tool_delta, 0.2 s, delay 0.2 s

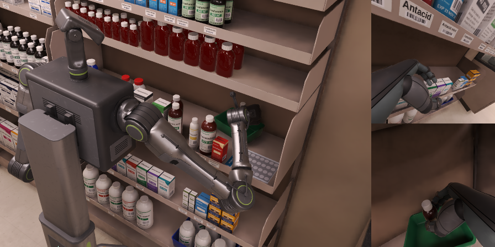R 302 960 1422, -20 62 76, 96 -4 29, 34, tips 17 27 148, 28 78 150, 7 79 149, -12 51 67, -26 50 60. L -288 1241 1444, 60 56 -57, -69 0 -72, 44, tips 18 -25 148, 28 -86 149, 8 -87 149, -12 -48 78, -25 -46 71. Camera 2189, 2 59 81, 100 -4 0

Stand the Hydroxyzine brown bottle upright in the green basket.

R491502516507493499485t502520495i498488497m500491497r500500500l501499500 L500500500500500500501t500501500i500501500m500501501r500500499l500500500
